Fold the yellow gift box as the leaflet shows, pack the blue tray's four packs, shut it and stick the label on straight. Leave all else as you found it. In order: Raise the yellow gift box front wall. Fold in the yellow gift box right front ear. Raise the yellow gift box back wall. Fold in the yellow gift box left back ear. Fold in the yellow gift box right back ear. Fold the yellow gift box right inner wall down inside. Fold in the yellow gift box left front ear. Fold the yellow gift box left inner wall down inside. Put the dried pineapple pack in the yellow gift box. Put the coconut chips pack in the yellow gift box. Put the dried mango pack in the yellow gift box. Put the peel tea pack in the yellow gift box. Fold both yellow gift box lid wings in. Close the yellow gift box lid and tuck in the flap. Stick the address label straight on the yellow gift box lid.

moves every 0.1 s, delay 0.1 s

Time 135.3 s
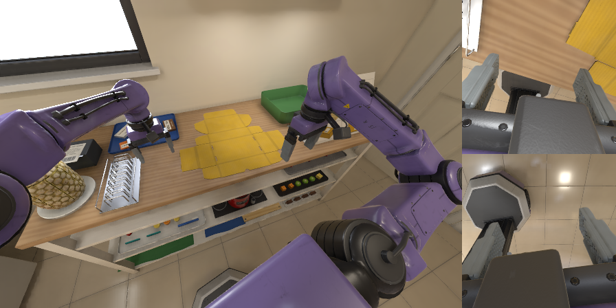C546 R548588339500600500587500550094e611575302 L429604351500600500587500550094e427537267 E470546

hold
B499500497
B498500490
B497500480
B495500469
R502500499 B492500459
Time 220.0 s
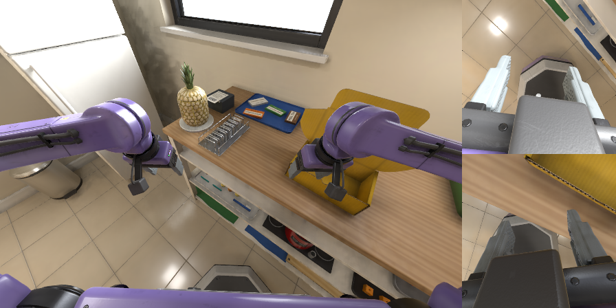C548 R549595318501597526600500497066e621553265 L449595322502597526600499496067e375540264 E502548

L501500500 B500500513
R502500499 L502500500 B505500504
B518500500
B534500499
L500502505 B546500500
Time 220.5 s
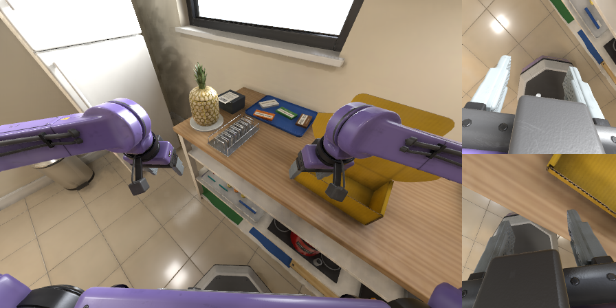C547 R549594319501596526600500497066e622554267 L449594322502596527600499496067e376540270 E502548

B552500500
B551500500
B544500500
B530500500
B514500499
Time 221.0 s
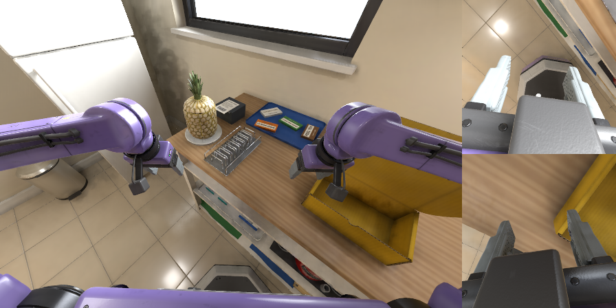C548 R549595318501597525600500497066e621553263 L449595322502597526600499496067e376540266 E502548

B502500496
B499500489
B499500480
L501501502 B500500471
R501501502 B500500463
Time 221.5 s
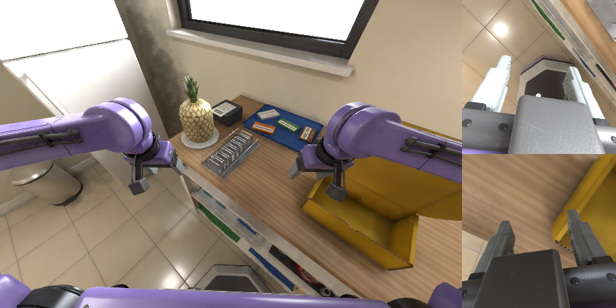C548 R550595318501597526600500497066e622554262 L449595322502596526600499496067e376540267 E502548

B500500456
R501499498 L501499499 B500500449
R501499499500501500500 B500500443
R501500500 B500500437
B500500431
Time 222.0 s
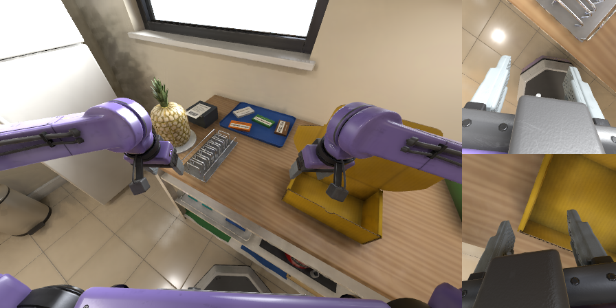C548 R550595318501597526600500496066e623554260 L450595322502597526600499496067e377540269 E502548

B500500426
L501500500 B500500422
B500500420
B500500417
B500500415
